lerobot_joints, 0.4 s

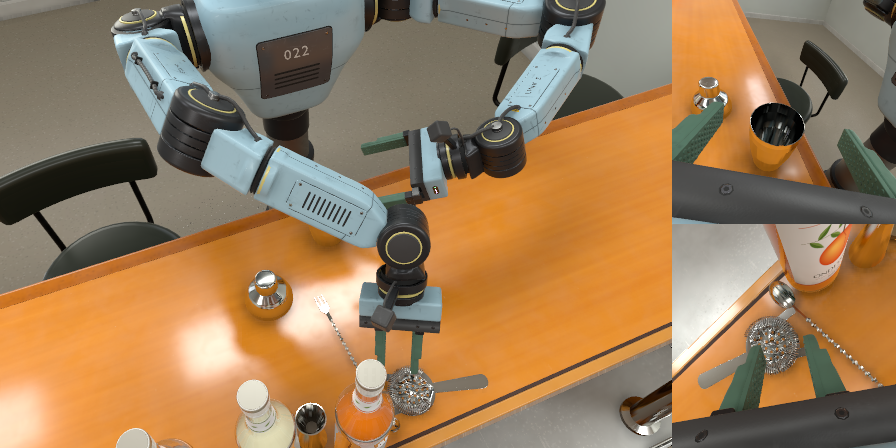R joints 106 -1 -123 59 -89 64 -87, 636 -40 1076, 47 -17 -87, -49 -87 -9, 38. L joints 100 44 -105 104 -15 55 -86, 367 28 1176, -39 -84 -37, -91 42 0, 110. Torso joints 360. Camera 863 -238 1841, -53 22 -82, 38 93 1
{"right_j1.pos": 106.4, "right_j2.pos": -1.1, "right_j3.pos": -123.3, "right_j4.pos": 59.0, "right_j5.pos": -88.6, "right_j6.pos": 64.4, "right_j7.pos": -87.4, "right_grip.pos": 34, "left_j1.pos": 100.3, "left_j2.pos": 43.6, "left_j3.pos": -104.5, "left_j4.pos": 103.8, "left_j5.pos": -14.9, "left_j6.pos": 55.3, "left_j7.pos": -85.9, "left_grip.pos": 100, "t1.pos": 359.5}

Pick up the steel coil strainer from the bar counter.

{"right_j1.pos": 102.0, "right_j2.pos": -4.1, "right_j3.pos": -124.6, "right_j4.pos": 52.4, "right_j5.pos": -89.0, "right_j6.pos": 65.1, "right_j7.pos": -84.5, "right_grip.pos": 34, "left_j1.pos": 100.3, "left_j2.pos": 43.5, "left_j3.pos": -104.5, "left_j4.pos": 103.8, "left_j5.pos": -14.9, "left_j6.pos": 55.2, "left_j7.pos": -85.9, "left_grip.pos": 100, "t1.pos": 359.5}
